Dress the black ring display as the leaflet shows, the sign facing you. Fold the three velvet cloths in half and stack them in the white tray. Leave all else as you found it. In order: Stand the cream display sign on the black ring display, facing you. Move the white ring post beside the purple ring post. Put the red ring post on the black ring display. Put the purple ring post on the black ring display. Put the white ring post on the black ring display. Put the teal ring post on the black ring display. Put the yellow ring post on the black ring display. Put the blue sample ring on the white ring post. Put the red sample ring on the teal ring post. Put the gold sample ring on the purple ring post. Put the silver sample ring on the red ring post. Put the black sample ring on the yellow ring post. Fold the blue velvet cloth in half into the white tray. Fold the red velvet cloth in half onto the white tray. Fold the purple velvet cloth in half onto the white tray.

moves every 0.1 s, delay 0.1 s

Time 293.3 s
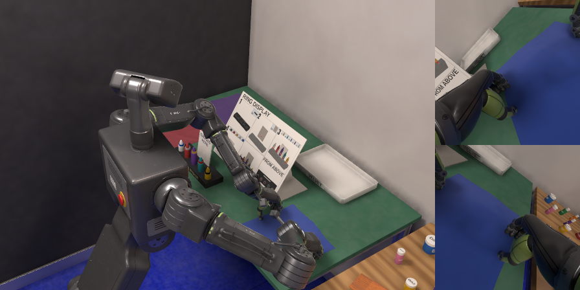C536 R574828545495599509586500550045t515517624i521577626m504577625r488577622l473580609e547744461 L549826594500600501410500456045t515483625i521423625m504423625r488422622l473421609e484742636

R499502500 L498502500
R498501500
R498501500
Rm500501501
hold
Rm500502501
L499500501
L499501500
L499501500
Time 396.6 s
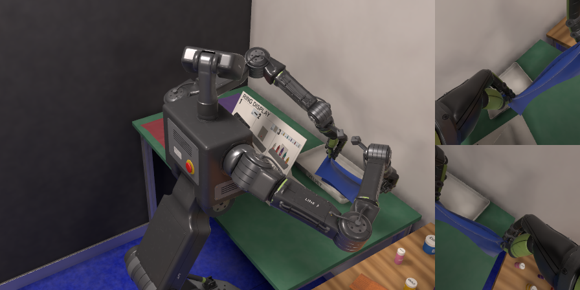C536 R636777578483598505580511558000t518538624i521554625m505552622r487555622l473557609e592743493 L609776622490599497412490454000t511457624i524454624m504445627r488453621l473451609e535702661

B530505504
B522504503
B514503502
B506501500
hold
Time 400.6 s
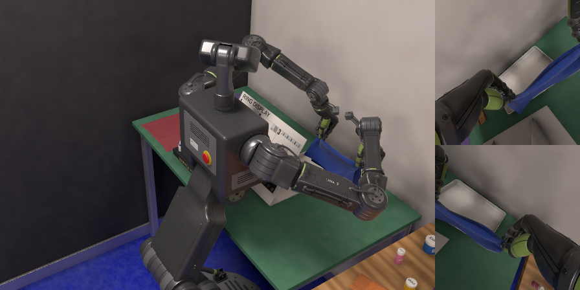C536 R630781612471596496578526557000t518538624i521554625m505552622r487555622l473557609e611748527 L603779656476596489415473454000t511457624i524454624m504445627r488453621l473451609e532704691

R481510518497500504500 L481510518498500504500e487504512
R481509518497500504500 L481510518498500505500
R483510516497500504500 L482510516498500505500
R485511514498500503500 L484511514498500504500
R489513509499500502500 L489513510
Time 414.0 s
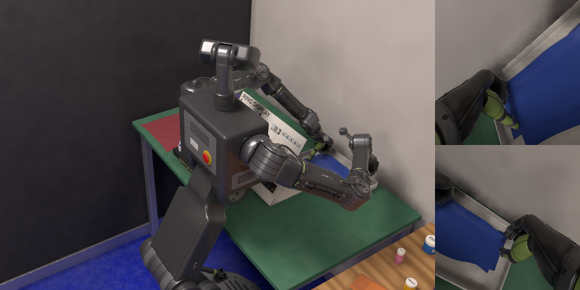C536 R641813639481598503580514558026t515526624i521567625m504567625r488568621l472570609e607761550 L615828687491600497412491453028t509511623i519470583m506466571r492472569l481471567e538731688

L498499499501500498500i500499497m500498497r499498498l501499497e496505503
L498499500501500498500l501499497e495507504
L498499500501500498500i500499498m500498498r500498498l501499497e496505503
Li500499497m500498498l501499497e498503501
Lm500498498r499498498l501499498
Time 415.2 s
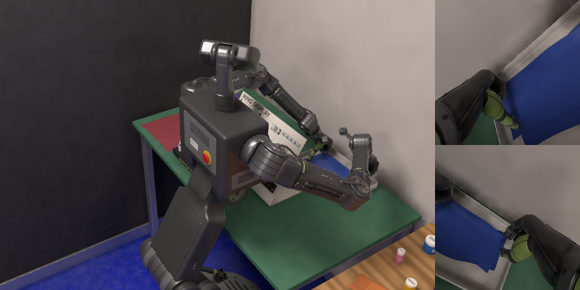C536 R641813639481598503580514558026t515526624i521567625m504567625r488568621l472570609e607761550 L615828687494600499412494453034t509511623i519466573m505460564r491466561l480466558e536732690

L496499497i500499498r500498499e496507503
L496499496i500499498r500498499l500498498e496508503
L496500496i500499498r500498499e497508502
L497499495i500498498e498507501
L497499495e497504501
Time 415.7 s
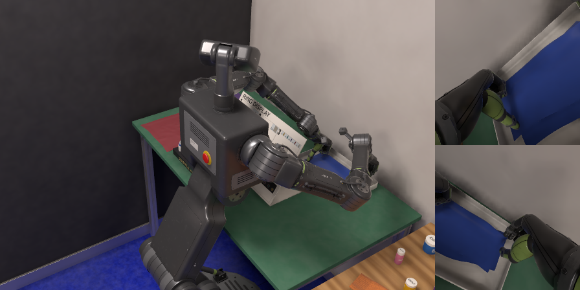C536 R641813639481598503580514558026t515526624i521567625m504567625r488568621l472570609e607761550 L613828685494600499412494453034t508511623i520464570m505460564r491463559l479463555e533735692

L496499496i500498498e498504501
L496499496
L496499496i501499498
L497499497i501498498
L498499498
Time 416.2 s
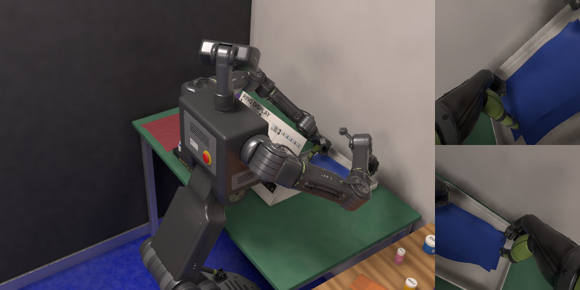C536 R641813639481598503580514558026t515526624i521567625m504567625r488568621l472570609e607761550 L612828683494600499412494453036t508511623i520462567m505460564r491462559l479463555e532736693

Li500498498
Li500498498
hold
Li500499499
L499499500
L500500501
L501500501499500501500
L502500502499500502500
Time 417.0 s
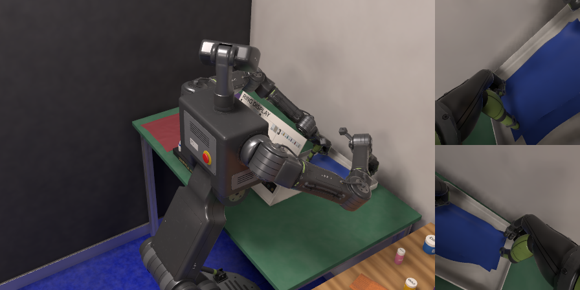C536 R641813639481598503580514558026t515526624i521567625m504567625r488568621l472570609e607761550 L612828683494600499412494453038t509512622i520458564m505460564r491462559l479463555e532736693

L503500503499500502500
L502501503499500502500
L502500503499500502500
L502500503499500502500
L502500503499500502500
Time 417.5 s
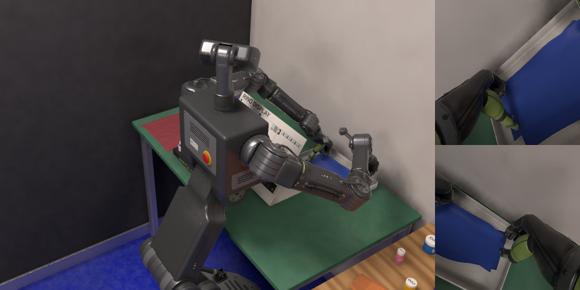C536 R641813639481598503580514558026t515526624i521567625m504567625r488568621l472570609e607761550 L614829685489599496412489453038t509512622i520458564m505460564r491462559l479463555e534737691

L502500503499500502500
L503501503499500502500
L503501502499500502500
L501500502499500502500
L500500502
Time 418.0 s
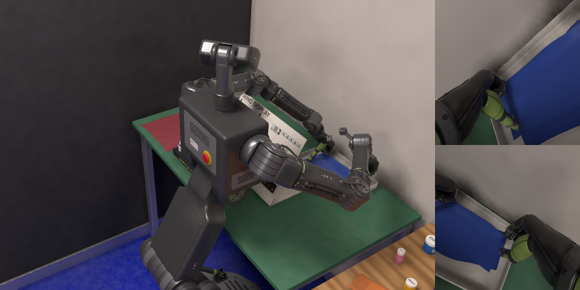C536 R641813639481598503580514558026t515526624i521567625m504567625r488568621l472570609e607761550 L616829686485599494413484454038t508512622i520458564m505460564r491462559l479463555e536739689

L500500501500500501500
hold
L499499500
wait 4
L499499500
hold
L499499500
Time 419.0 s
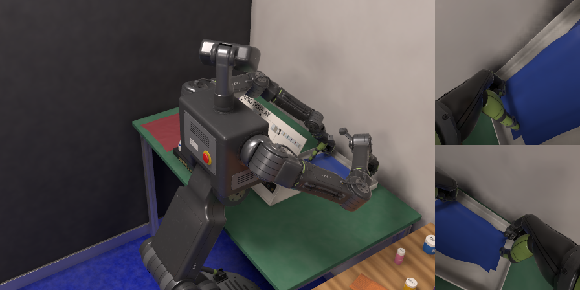C536 R641813639481598503580514558026t515526624i521567625m504567625r488568621l472570609e607761550 L616830687483598493413482454038t509512622i520458564m505460564r491462559l479463555e536740688

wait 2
L498498500
L498497500
L497496501
L496496501
L493497502
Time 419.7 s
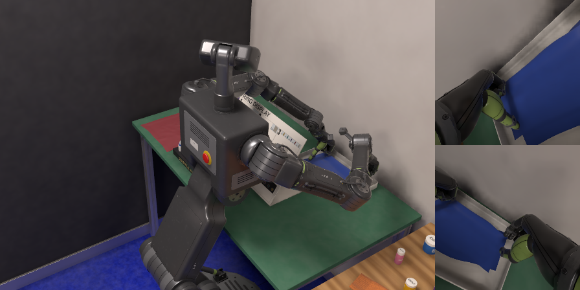C536 R641813639481598503580514558026t515526624i521567625m504567625r488568621l472570609e607761550 L616829687483598494413482454038t509512622i520458564m505460564r491462559l479463555e536739689

L491499502
L492500501
L494500501
L496501501
L497502499
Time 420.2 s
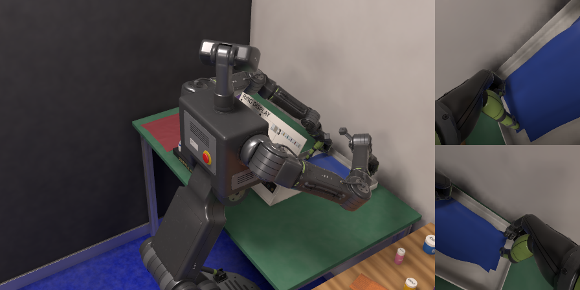C536 R641813639481598503580514558026t515526624i521567625m504567625r488568621l472570609e607761550 L613829689484598494413483454038t509511623i520458564m505460564r491462559l479463555e534738691

hold
L497500497
L496500497
L496500497e500497499
L496499497
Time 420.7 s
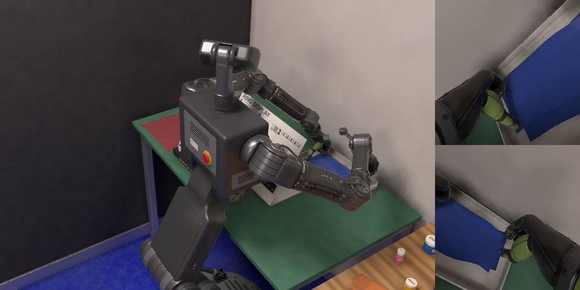C536 R641813639481598503580514558026t515526624i521567625m504567625r488568621l472570609e607761550 L612830688483598493413482454038t508512622i520458564m505460564r491462559l479463555e533739691

L496499496
L496499496
L496499497
L495499497
L495499496
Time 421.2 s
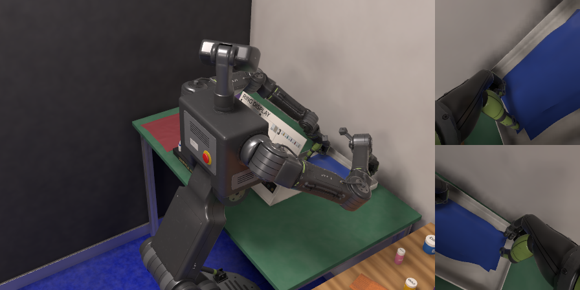C536 R641813639481598503580514558026t515526624i521567625m504567625r488568621l472570609e607761550 L610830686483598493413482454038t508512622i520458564m505460564r491462559l479463555e533737692

L496499496
L496499497
L496500498
L497500498
hold
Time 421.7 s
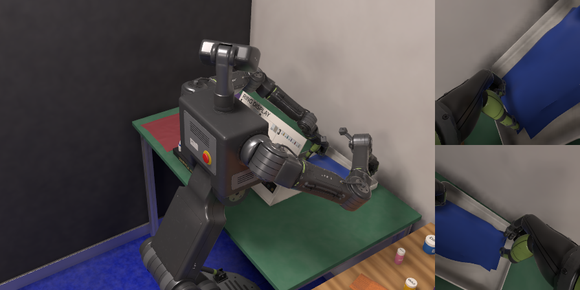C536 R641813639481598503580514558026t515526624i521567625m504567625r488568621l472570609e607761550 L609830685483598494413482454038t508512622i520458564m505460564r491462559l479463555e532737693

hold
hold
R499497500t500492500i500508500m500508500r500508500l500508500 L499495500t507484502i500504526m500497535r499499534l501501526
R499495499 L499489500i500485554m499465561r497463562l497478550
R498492499 L500482500t505486501i501463556m498462553r497458555l493457548
R498490498 L500476500t501492500
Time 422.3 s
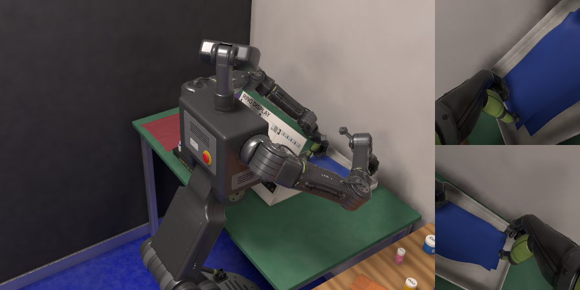C536 R641812639481598503580514558040t514519624i521574625m504574625r488575621l472577610e607761550 L608827685483598493413482454033t514498624i521456607m504445615r489448611l478455596e532735693

R496487497499500501500 L499470499t500494500e497482505
R494484496498500502500 L497466498499499501500t500494500i500495501r500498500e496477505
R492482495498500502500 L496463497t500495500e496477505
R491481494498500502500 L496461497499500501500t500494500l500499500e494478505
R492481494498500503500 L496461497499500502500t501500500i500501500e494480504
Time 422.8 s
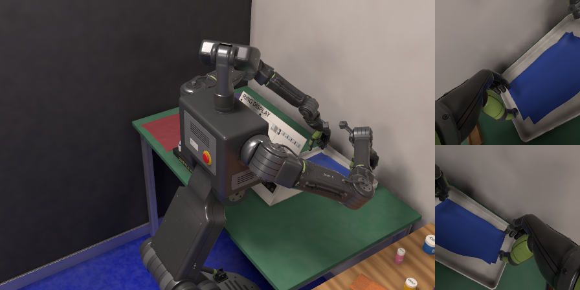C536 R638805637478598501580517558042t514518624i521575625m504575625r488576621l472578610e609758549 L608811684483598493413481453048t515488625i521425626m504425625r488424621l473423609e529725696

R492479495 L496461497t501493499i500505499m500502499e494480503
R492473495500501500500 L496461498500501500500t500496500i500501500m500501500e493479503
R493467495501502498500 L497461499501502498500t500490499i500503500m500502500e490479504
R493463495502503497500 L497461499501503497500t500499500i500497500m500498500e490481504
R492462495502503497500 L497460500501503496500t500501500i500497500e489482504
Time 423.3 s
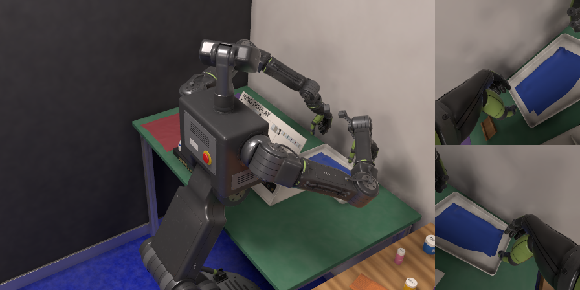C536 R635791635478598501581517556042t514518624i521575625m504575625r488576621l472578610e611754546 L606790683483598493412482455037t515479624i521428625m504427625r488424621l473422609e525713699

R493461495502503496500 L498461500502503496500e489483503
R493461496502502496500 L497461500502503496500e489483502
R493461496502502496500 L497461499502503496500e489484502
R493462495502503497500 L498461500502503496500e489484501
R493461495503503497500 L498461500502503496500e491485500
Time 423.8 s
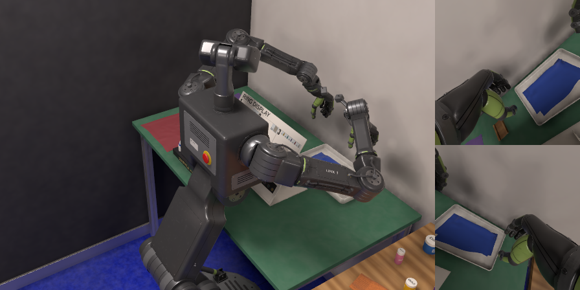C536 R631771633485599506585509552042t514518624i521575625m504575625r488576621l472578610e614747544 L605770683491600498409491460042t515482624i521425625m504424625r488424621l473422609e518703701

R493461495502503497500 L497461500501503497500e490486500
R493461495502503496500 L497460500501503496500e490486500
R493463496502502496500 L497462500502503496500
R495470497502502497500 L498469500502502497500
R496478497 L498478499501501498500
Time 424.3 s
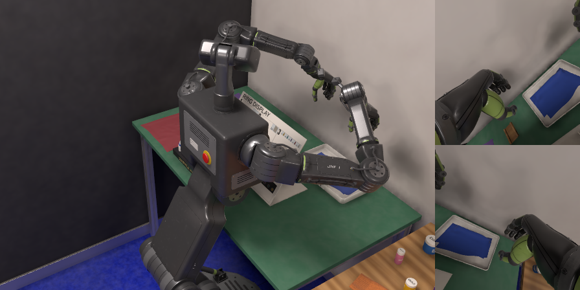C536 R629751631493599511588501548042t514518624i521575625m504575625r488576621l472578610e616738545 L605749683498600501406499465042t515482624i521425625m504424625r488424621l473422609e511694702

R497488498 L499488499500501499500
R498495499500500500500
hold
hold
hold
R499499499
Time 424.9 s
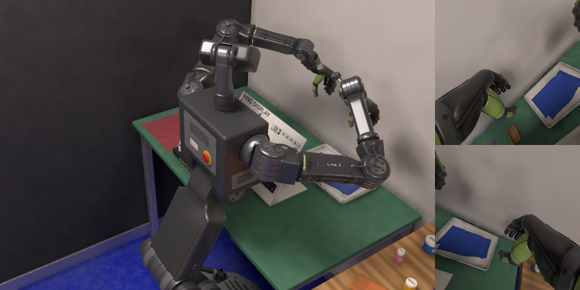C536 R628747631493599512588500547042t514518624i521575625m504575625r488576621l472578610e616735545 L605745683499600501406500466042t515482624i521425625m504424625r488424621l473422609e510693701

hold
R500500498
hold
hold
hold
Re501495498
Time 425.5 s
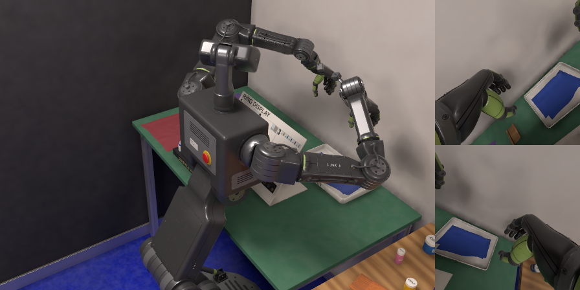C536 R628747630493599512588500547042t514518624i521575625m504575625r488576621l472578610e616735545 L605745683499600501406500466042t515482624i521425625m504424625r488424621l473422609e510693701

R499498500e502485493
R499498500e502478491
Re501475490 Le502500500
Re500475489
Re500475491
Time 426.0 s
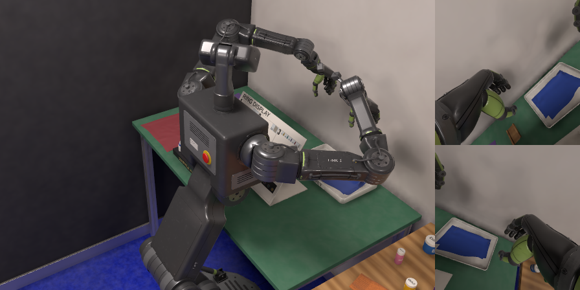C536 R628747631493599512588500547042t514518624i521575625m504575625r488576621l472578610e617727541 L605745683499600501406500466042t515482624i521425625m504424625r488424621l473422609e510693701

Re499475493
hold
hold
hold
hold
R498497499 L499496500 B499501501
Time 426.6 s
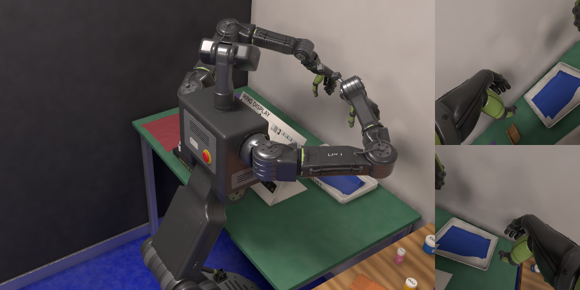C536 R628747630493599512588500547042t514518624i521575625m504575625r488576621l472578610e616717538 L605745683499600501406500466042t515482624i521425625m504424625r488424621l473422609e510692702

B495506505
L498497499 B489514512
B482521519
R493496503 B475528525
B469535530
